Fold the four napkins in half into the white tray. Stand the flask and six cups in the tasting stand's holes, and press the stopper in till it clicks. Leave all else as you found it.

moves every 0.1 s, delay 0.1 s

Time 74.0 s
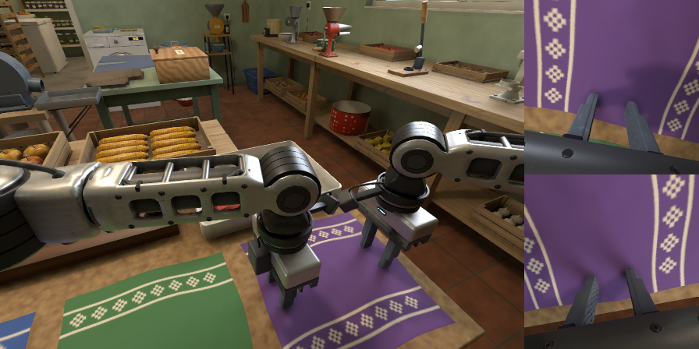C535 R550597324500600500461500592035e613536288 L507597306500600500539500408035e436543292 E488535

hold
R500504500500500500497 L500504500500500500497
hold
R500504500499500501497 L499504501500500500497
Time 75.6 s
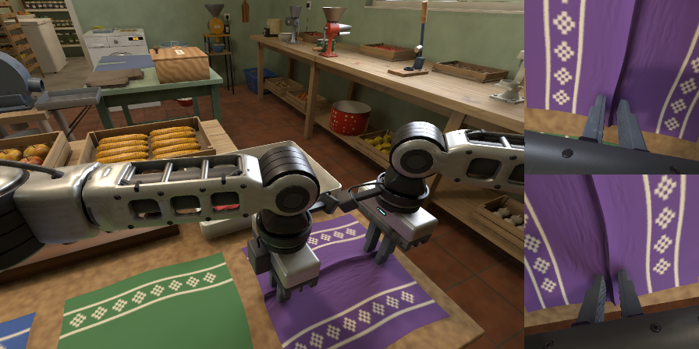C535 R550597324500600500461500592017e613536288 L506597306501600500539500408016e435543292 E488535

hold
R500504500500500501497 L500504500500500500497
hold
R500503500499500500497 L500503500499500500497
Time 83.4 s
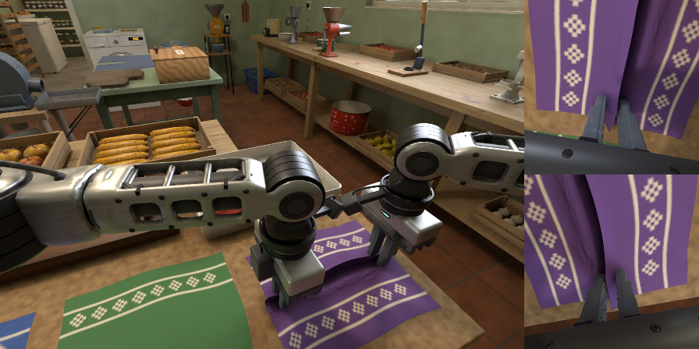C535 R551597322500600500460500592013e614536286 L507597304500600500539500408014e436543292 E488535

L499504501500500501497
R500504500499500500497
L500504500500500500497
R501504499500500500497
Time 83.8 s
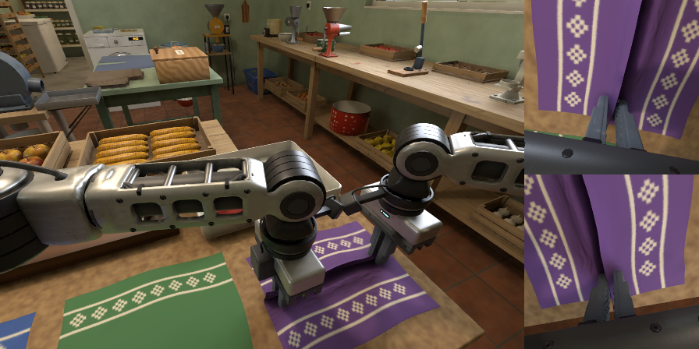C535 R551597322500600500460500592007e614537287 L507597304500600500539501408009e436543292 E488535

hold
L500503500
hold
L500503500499500500497
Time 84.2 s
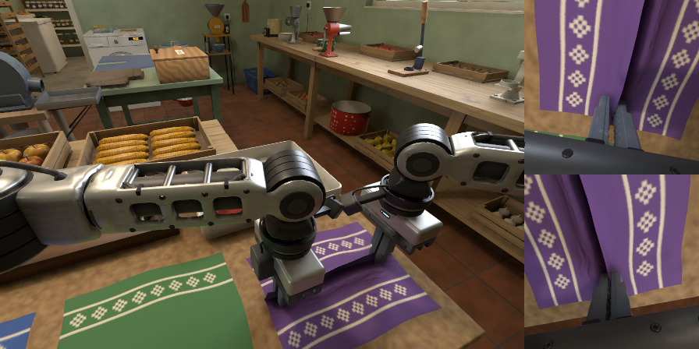C535 R551597322500600501460499592002e614536286 L507597304500600501539500408008e436543292 E488535

hold
R501504499 L500504499
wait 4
L500503499
hold
hold
R501500499499501499497 L500499499500500501497
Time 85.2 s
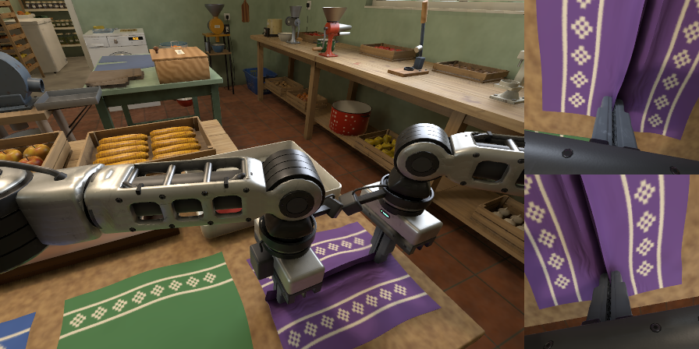C535 R551597322500600501460499592002e614536286 L507597304500600500539500408002e436543292 E488535

R501495499499502499500 L500495499500501501500
R500490499 L500490499
R500486500500500500504 L500486500500500500504
R500484500 L500484500
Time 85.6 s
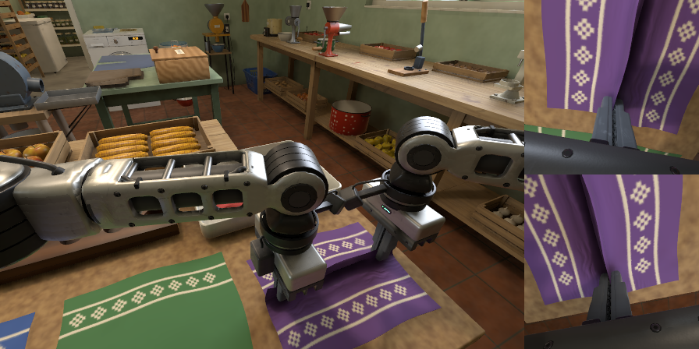C535 R551594322501600500462500592002e614536286 L507594304499600500538501407002e436542292 E488535

R500483501 L500483500
R500481501 L500481500
R500479500 L500479499
R500476500 L501477500
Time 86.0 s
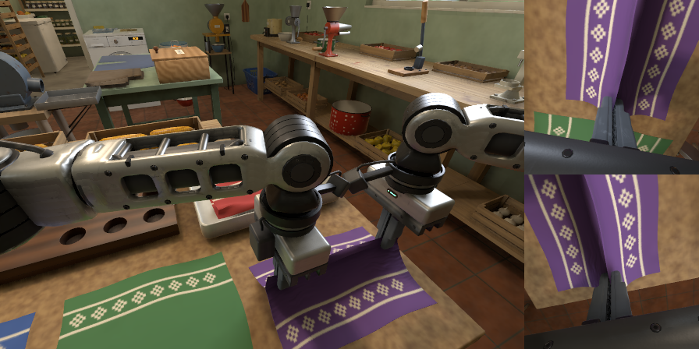C535 R551586322501600500462501592002e613534286 L507586304499600500538500408002e436538293 E488535

R500475500 L500475500
R499474502 L499474501
R498473503 L498473503501499500500
R496474507502500501500 L497474507502499501500e499477498
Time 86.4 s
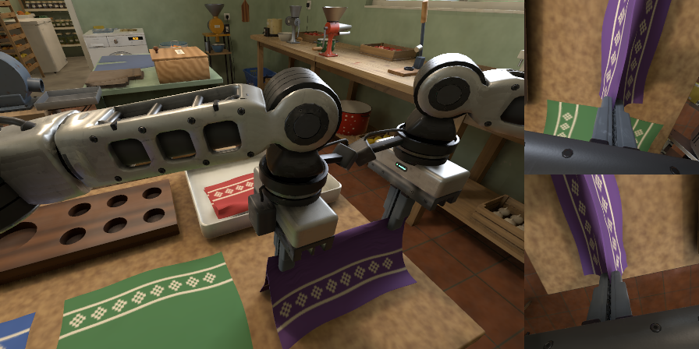C535 R551574323501600500462500592002e613531287 L507574304499600500538501408002e437533293 E488535

R494476511504500502500 L495475510504500502500e497470496
R492479515506500503500 L492478515505500502500e497475496
R490481519507500503500 L490480519507500503500
R489483522508500503500 L489483522508500503500
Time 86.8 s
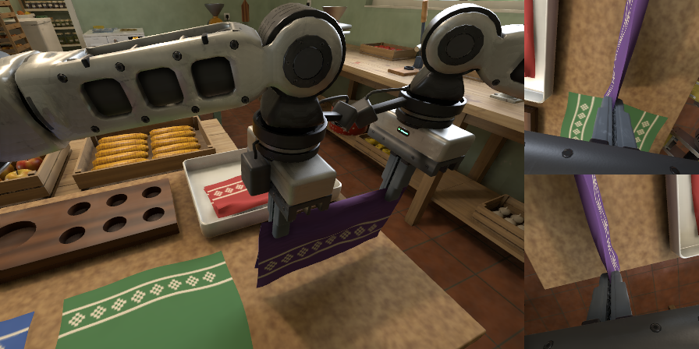C535 R548564328497600506462493592002e610528290 L504563309497600507539507408002e436522291 E488535

R488486524508500503500 L489486523508500503500
R488489525508500503500e492492507 L488489525508500504500
R487491526508500503500e492493507 L487491526508500504500
R487494527508500503500 L486494527508500503500
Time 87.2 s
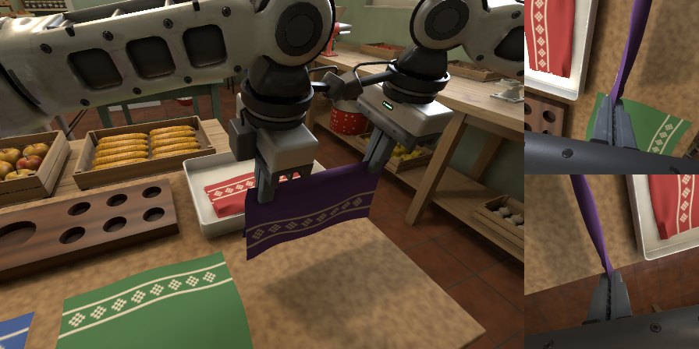C535 R543558338493598518462481591002e607525293 L499557320491598519538521410002e436516290 E488535

R487498527508500503500 L486497527508500503500
R487500528507500503500 L487499528507500503500
R487500528507500503500 L487500528507500503500
R486500528507500503500 L486501528507500503500
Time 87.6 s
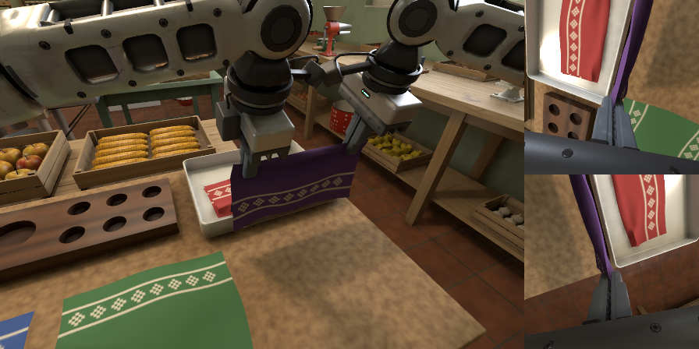C535 R537556351489595528463470588002e602524297 L493556332487595529537532413002e434515290 E488535

R486500528507500503500 L487500527507500502500
R486501528507500503500 L487500528507500502500e497498499
R487501528507500503500 L486501528507500503500e498498499
R487500528508500503500 L486500528507500503500e499500500
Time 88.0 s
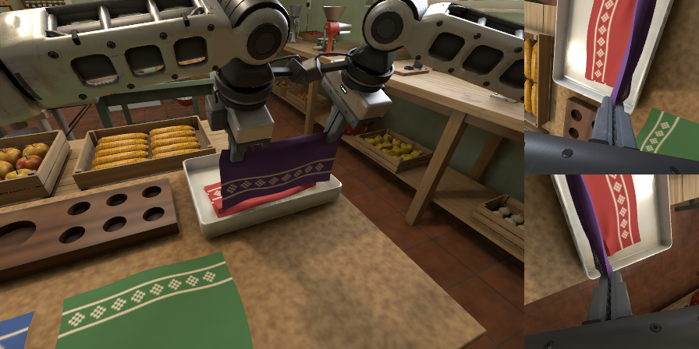C535 R531557363484591537465459584002e597525302 L487556344483591539535542416002e433515289 E488535

R487500528508500503500 L486500528507500503500e499501500
R486501528507500503500 L486500528507500503500e501505502
R486501528507500503500 L487500528507500503500e501507502
R487500528507500503500 L487500527507500503500
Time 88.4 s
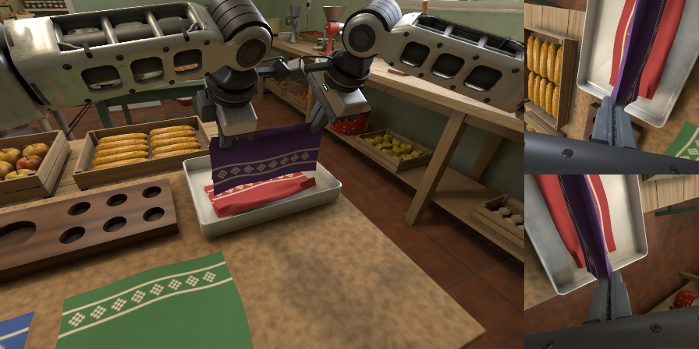C535 R525557375480586547467449580002e592526306 L481556357479585548533552421002e433516290 E488535

R487500527507500502500 L487500527507500503500
R487501527507500502500 L487500527507500502500
R487501527507500503500 L487501527506501502500
R488502525506500503500 L488502525506501502500
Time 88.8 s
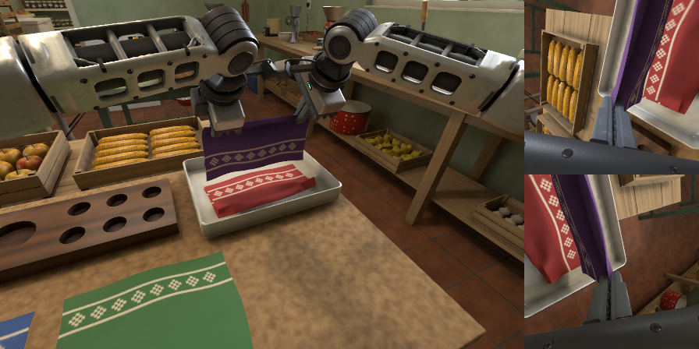C535 R519557387477580555469440574002e585528309 L475556369476579556531561427002e434518290 E488535

R490504523505500502500 L489504523505500502500
R491505520505500502500 L491506520505500502500
R492507518504500501500e488501504 L492507518504500502500
R493508516503500501500 L493507516503500502500
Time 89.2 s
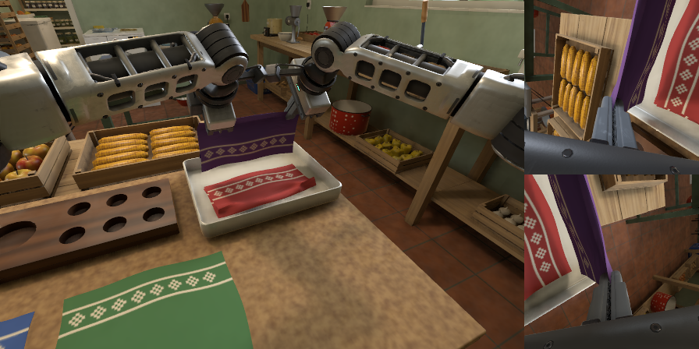C535 R514559397475575561471434569002e578530312 L470558378474574562528567431002e436521291 E488535

R494507514503500501500 L494507515503500501500e506504502
R495508512502500501500 L495507513
R496509511502500501500 L495508510502500500500
R496508509 L496508509
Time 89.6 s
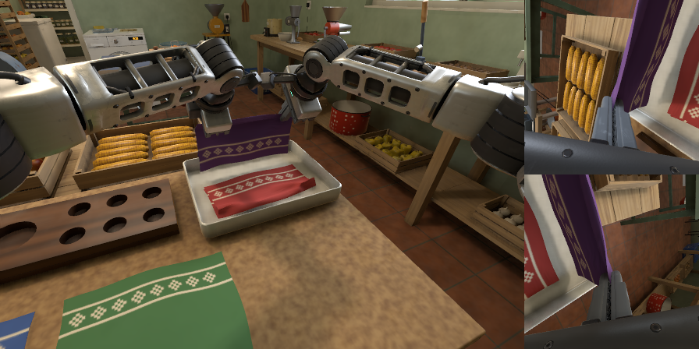C535 R512563403473573563472431567002e574531314 L468562384473572564528569434002e438524292 E488535

R497505507 L497506507501500501500
R498503504501500500500 L498503504
hold
R501500500
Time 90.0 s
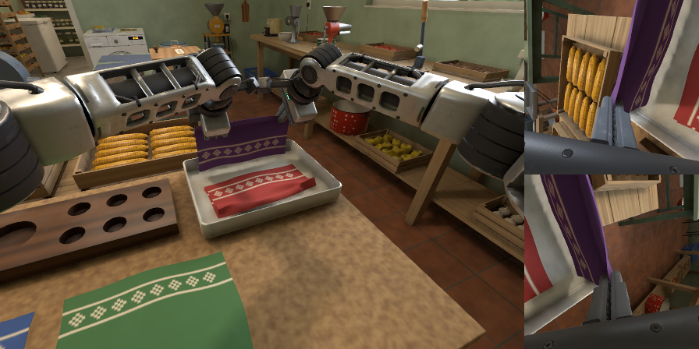C535 R510565406473572565472430566002e571533315 L467564387472571565527571434002e440526292 E488535

hold
hold
L500500500
hold
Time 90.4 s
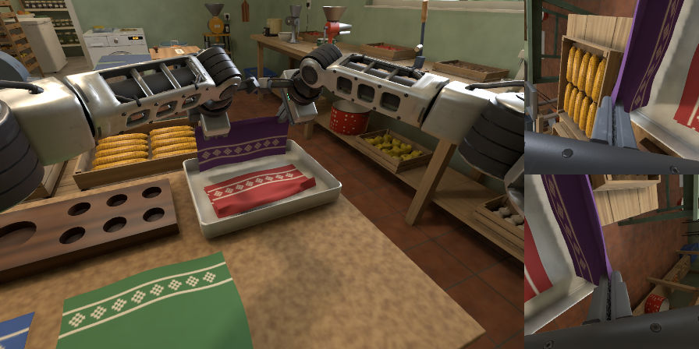C535 R511565406473572565472430566002e571533315 L467564387472571565527571434002e440526292 E488535

hold
hold
hold
hold
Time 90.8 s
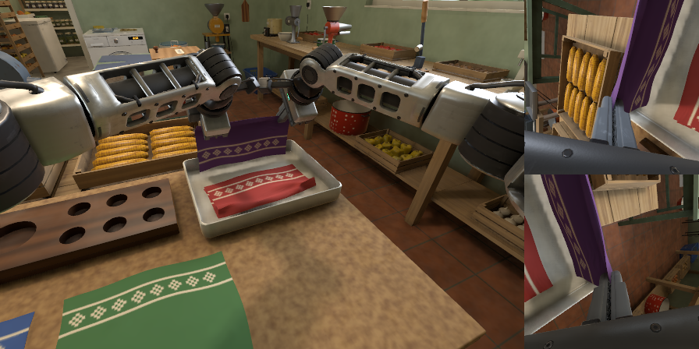C535 R511565406473571565472430566002e571533315 L467564387472571565527571434002e440526292 E488535

hold
R499501501 L499504501500499499500
R499503502499500500500 L499508502499499499500
R498506502 L499509503
R498508502499500500500 L499509503499500499500
R499510501498500499500 L500510501498500499500
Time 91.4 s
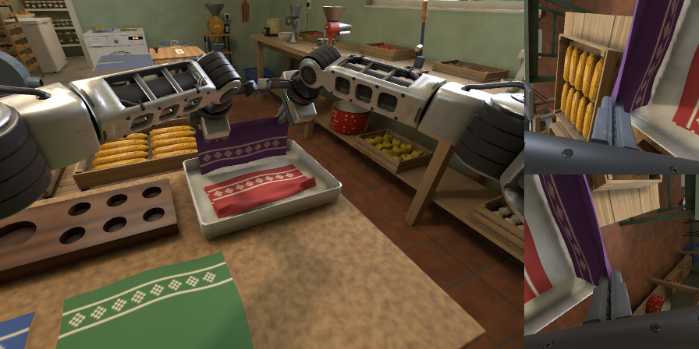C535 R510566406473572564472431567002e570533315 L466566388473572564528570434002e441528293 E488535

R500511498497500499500 L501511498497500499500
R502511493497500499500 L502511494497500499500
R504511490496500498500 L503511490496500498500
R505511489496500498500 L505511488496500498500
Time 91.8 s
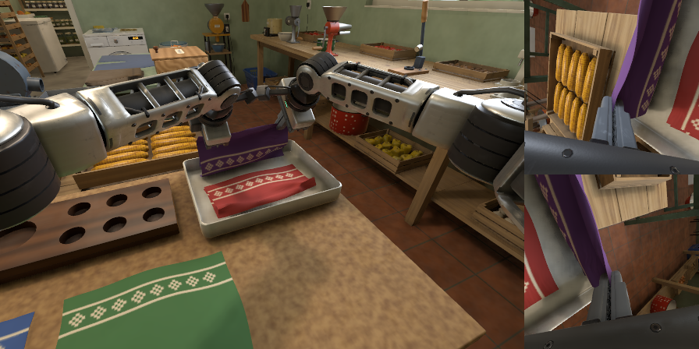C535 R510571405474575561471434569002e569535315 L467571387474575561529567431002e441530293 E488535

R505512488496500499500 L505511488496500498500
R505512488496500498500 L505512488496500498500
R505511488495500498500 L505511489495500498500
R504511488495500498500 L505511489495500498500
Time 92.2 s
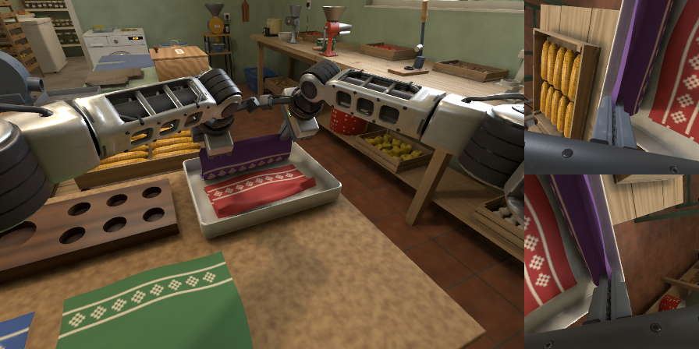C535 R513576400476579557470439573002e572536314 L469576382476579557531561428002e438531293 E488535

R505512488496500498500 L505511488496500499500
R505512489496500499500 L505512488496500499500
R505511489496500499500 L505512488496500498500e498501501
R505511488495500498500 L505511489496500498500
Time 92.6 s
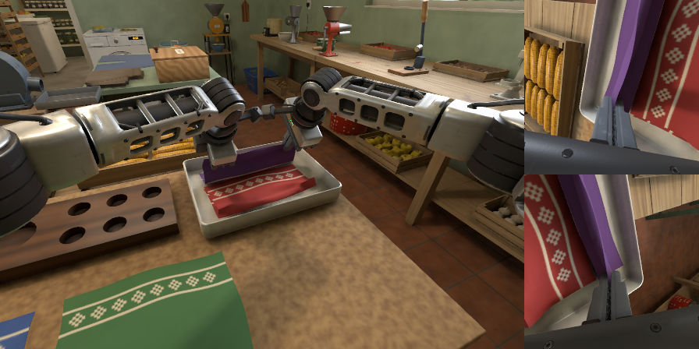C535 R515581395479583551468444577002e575537313 L471581377478583551532556424002e437533293 E488535

R505511488495500498500 L504510489496500498500
R504511488496500498500 L505512488495500498500
R504511489496500498500 L505512488495500498500
R505511489496500498500 L505510489496500498500
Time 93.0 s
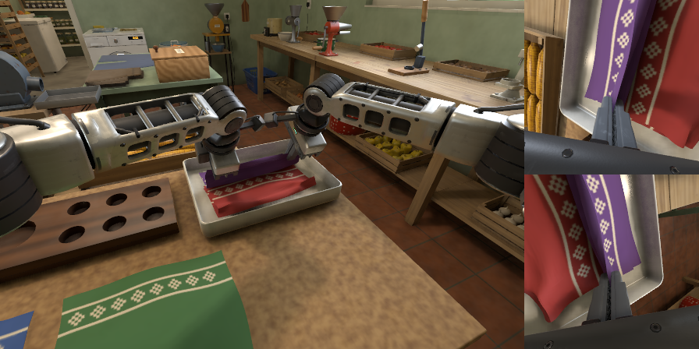C535 R517585390481587546467450580002e577538313 L473586372481587546534550420002e436534293 E488535

R505510490496500499500 L504509490497500499500
R504508492497500499500 L503509492497500499500
R502507493497499499500 L503507493497500499500
R502506494498500499500 L502505494498500499500
